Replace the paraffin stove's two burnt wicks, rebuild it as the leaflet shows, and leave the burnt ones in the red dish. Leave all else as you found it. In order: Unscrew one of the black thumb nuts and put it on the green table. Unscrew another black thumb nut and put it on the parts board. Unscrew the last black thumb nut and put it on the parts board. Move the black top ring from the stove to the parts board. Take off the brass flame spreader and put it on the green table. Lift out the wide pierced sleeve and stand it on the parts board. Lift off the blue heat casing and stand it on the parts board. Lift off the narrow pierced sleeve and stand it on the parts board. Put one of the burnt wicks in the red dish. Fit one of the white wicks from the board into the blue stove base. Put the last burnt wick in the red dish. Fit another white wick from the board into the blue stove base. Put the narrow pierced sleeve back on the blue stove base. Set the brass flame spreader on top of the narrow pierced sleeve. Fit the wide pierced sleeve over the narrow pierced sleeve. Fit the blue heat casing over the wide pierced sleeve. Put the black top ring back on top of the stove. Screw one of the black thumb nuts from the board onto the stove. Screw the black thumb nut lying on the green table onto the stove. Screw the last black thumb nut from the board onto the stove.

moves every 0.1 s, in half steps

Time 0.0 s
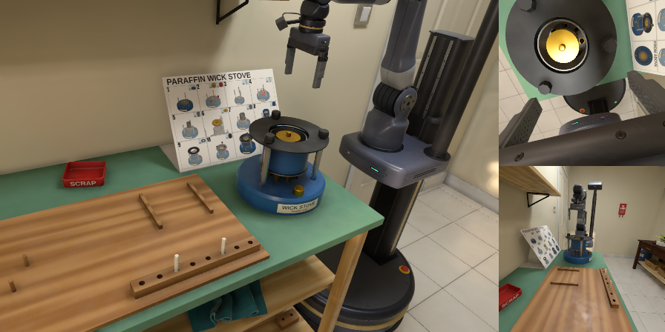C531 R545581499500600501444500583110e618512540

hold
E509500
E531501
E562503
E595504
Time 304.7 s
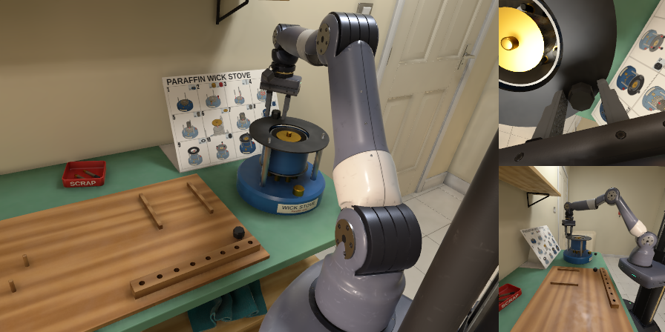C531 R532615509500600500403500525040e551537429

hold
R501498498
R500498500500500500481
hold
hold
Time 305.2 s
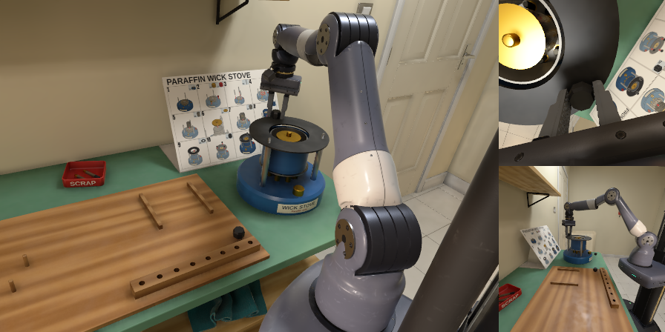C531 R532615510500600500403500524029e551537429

hold
hold
hold
R499500497500546500492
R499500497500590500500
R499500497500606500500
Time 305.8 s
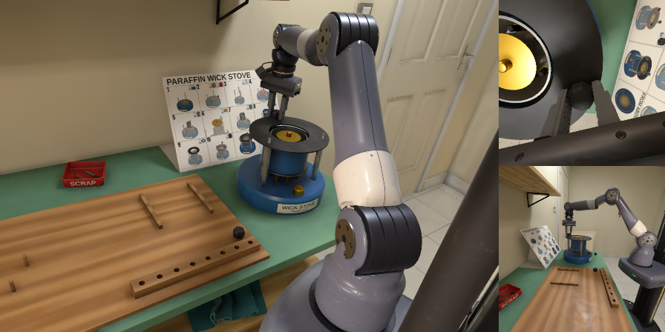C531 R532615510500600500422500563028e551537429

R499500497500608500500
R499500497500606500500
R499500497500606500500
R499500497500608500500
R499500497500608500500
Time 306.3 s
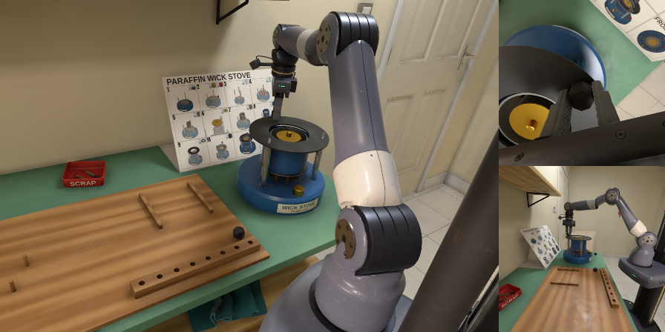C531 R532615509500600500513500599028e551537429

R499500497500608500500
R499500497499608502500
R498500499499608502500
R498500499499608502500
R498500499499608502500
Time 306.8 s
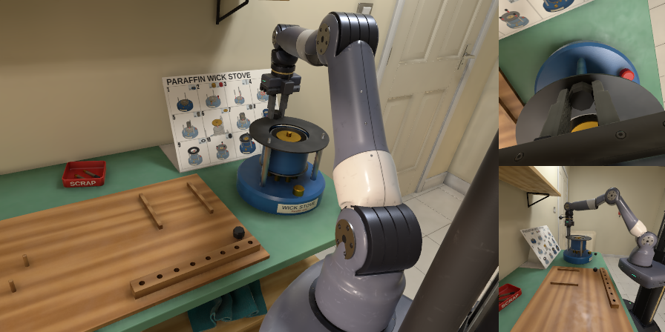C531 R532615509501600500592499540028e550537429

R498500499499608502500
R498500499499608502500
R498500499499608502500
R499500497501608503500
R499500497502606501500
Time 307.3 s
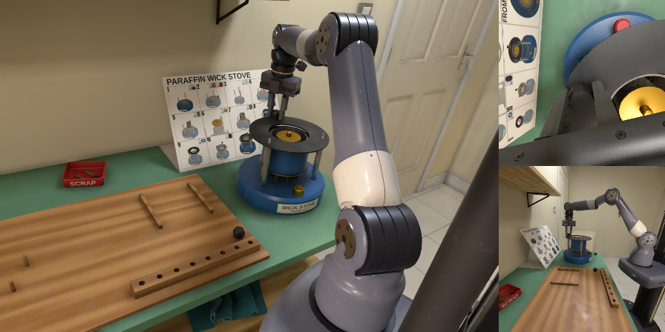C531 R532615509501600500582499443028e550537429

R501500498501608503500
R499500497501608503500
R501500498500606500500
R499500497500608500500
R499500497500606500500
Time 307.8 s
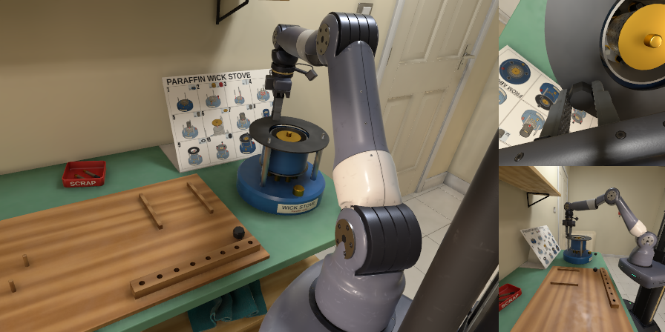C531 R532615509500600500493500400028e551537429

R499500497500606500500
R501502498500606500500
R499502497500604500500
R499502497500582500500
R499502497500552500512
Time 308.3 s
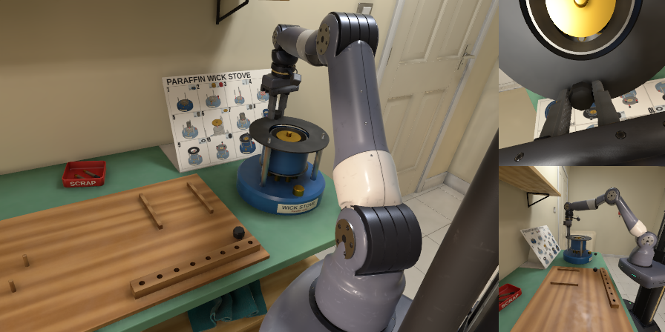C531 R532615510500600500419500442028e551537429

R499502497500526500500
R501500498500508500500
hold
hold
hold
R501496498502458501500
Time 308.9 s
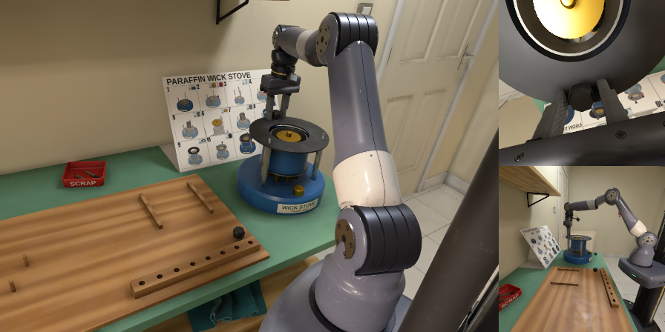C531 R532615509500600500415500448040e551537429

R501496498502414501500
R501498498500400500500
R500498500500398500500
R498498499500398500500
R499498497500400500500
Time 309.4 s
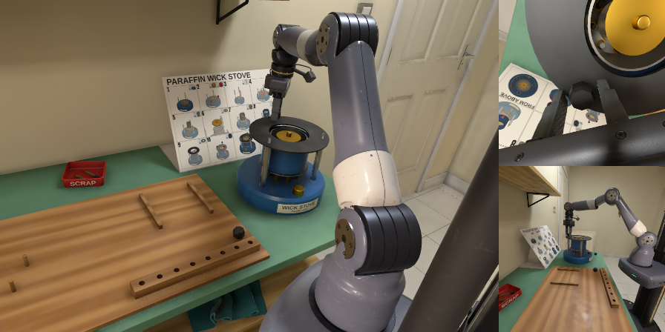C531 R532615510500600500488500401040e551537429

R501500498500400500500
R501500498500398500500
R501498498502398501500
R501498498502400501500
R502498497501398498500
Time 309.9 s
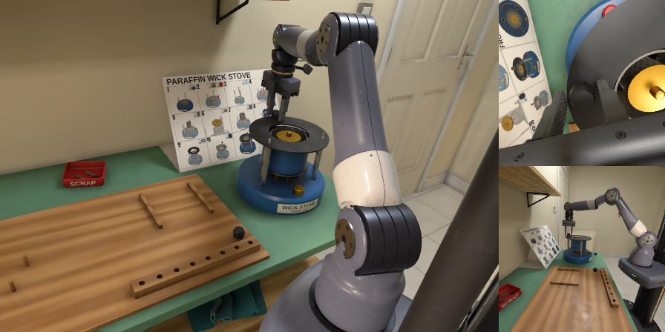C531 R532615510499600500575500433040e551537429

R501498498501400498500
R501498498500398500500
R501500498500400500500
R501500498500400500500
R501498498500400500500
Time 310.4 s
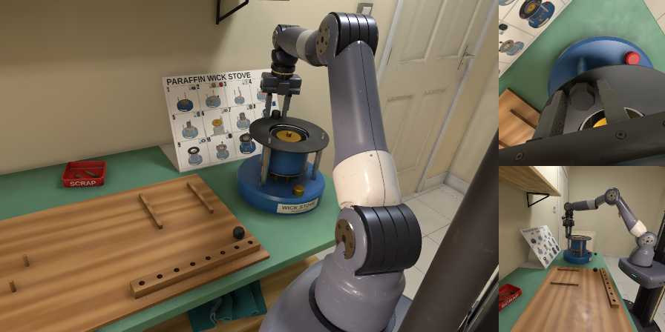C531 R532615509500600500597500523040e551537429

R501498498500400500500
R501498498500400500500
R499498497501398498500
R499498497503400499500
R501498498500400500500
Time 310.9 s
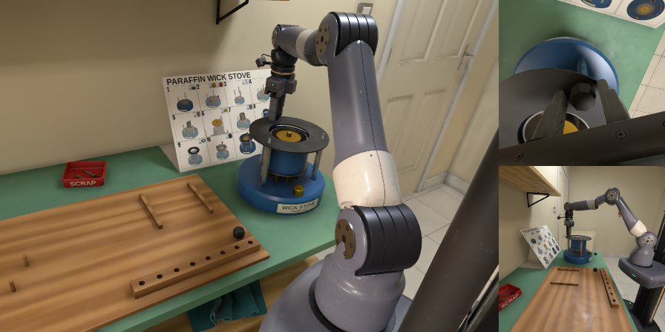C531 R532615509500600500537500593040e550537429

R503498499500398500500
R500500500500400500500
R499498497500406500500
R501498498500432500500
R501498498500466500500
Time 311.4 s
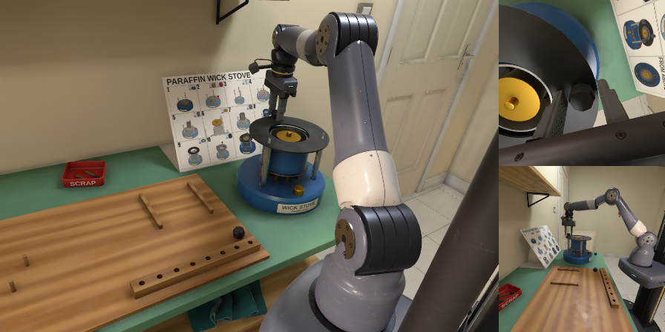C531 R532615509500600500453500588040e551537429

R501500498500488500500
hold
hold
R501498498502500501481
hold
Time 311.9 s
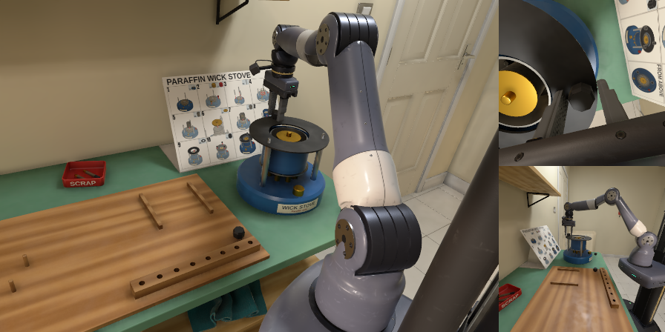C531 R532615510500600500448500585035e551537429

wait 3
R501498498500500500492
hold
hold
R501500498500542500500
R498500499500584500500
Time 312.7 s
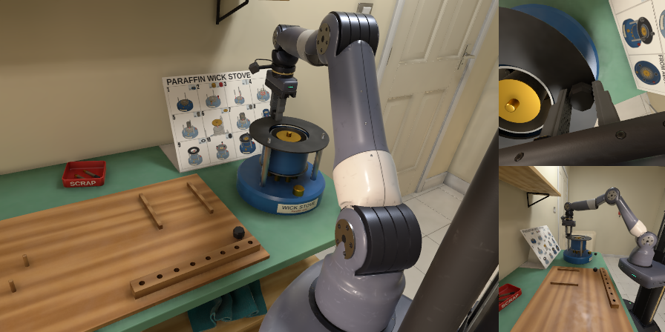C531 R532615509500600500468500595028e551537429

R498500499498598499500
R499500497498596499500
R499500497499598502500
R499500497499598502500
R499500497499598502500
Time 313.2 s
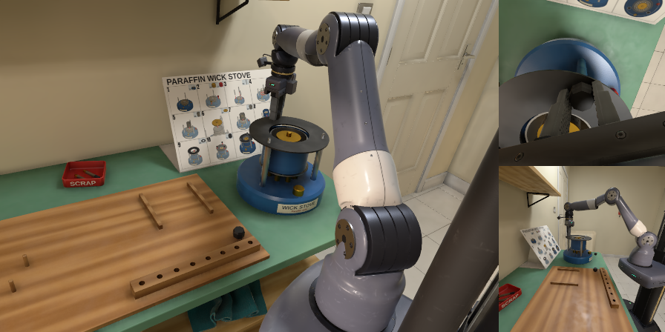C531 R532615510500600500557500582028e551537429

R499500497499598502500
R499500497499600502500
R499500497499600502500
R499500497499598502500
R499500497499596502500
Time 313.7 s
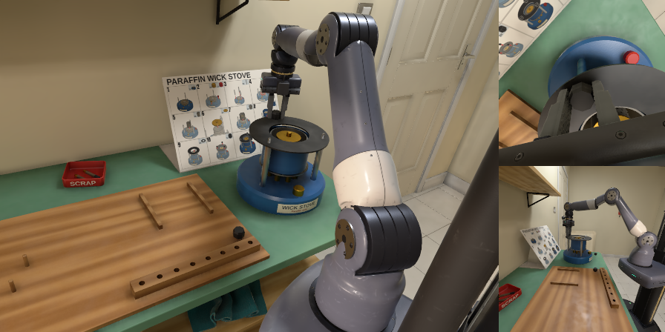C531 R532615510501600500600499503028e550537429

R499500497499600502500
R499500497499600502500
R499500497501598503500
R498500499501598503500
R498500499501598503500
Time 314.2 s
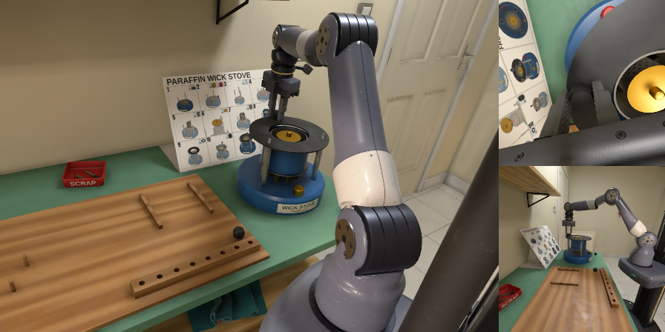C531 R532615509500600499561499421028e551537429

R498500499502592501500
R498500499502572501500
R498500499502548501500
R498500499502538501500
R498500499502536501500
